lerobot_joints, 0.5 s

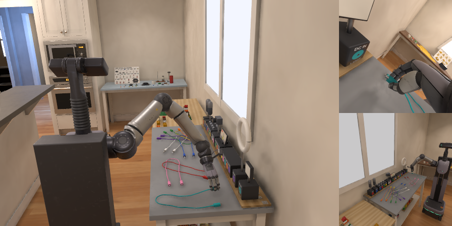R joints 132 34 -61 104 -25 -38 140, 94 -568 870, -9 -19 -98, -100 1 9, 9, tips 6 29 104, 18 50 105, 3 51 106, -11 49 103. Torso joints 747. Base. Camera -1009 -316 1582, 96 -4 -29, -5 -100 -4
{"j1.pos": 132.5, "j2.pos": 33.8, "j3.pos": -60.6, "j4.pos": 104.2, "j5.pos": -24.5, "j6.pos": -37.9, "j7.pos": 139.7, "grip.pos": 11, "thumb_x.pos": 6.3, "thumb_y.pos": 29.3, "thumb_z.pos": 103.8, "index_x.pos": 17.7, "index_y.pos": 50.2, "index_z.pos": 105.0, "middle_x.pos": 3.0, "middle_y.pos": 51.3, "middle_z.pos": 105.6, "ring_x.pos": -11.3, "ring_y.pos": 48.8, "ring_z.pos": 103.1, "t1.pos": 746.8, "forward.pos": 0.0, "left.pos": 0.0, "turn_left.pos": 0.0}

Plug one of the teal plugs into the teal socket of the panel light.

{"j1.pos": 128.3, "j2.pos": 38.9, "j3.pos": -54.4, "j4.pos": 102.6, "j5.pos": -24.5, "j6.pos": -31.7, "j7.pos": 144.2, "grip.pos": 0, "thumb_x.pos": 7.3, "thumb_y.pos": 46.3, "thumb_z.pos": 97.8, "index_x.pos": 17.1, "index_y.pos": 41.9, "index_z.pos": 101.9, "middle_x.pos": 3.3, "middle_y.pos": 46.1, "middle_z.pos": 103.5, "ring_x.pos": -10.7, "ring_y.pos": 45.7, "ring_z.pos": 102.0, "t1.pos": 746.4, "forward.pos": 0.0, "left.pos": 0.0, "turn_left.pos": 0.0}
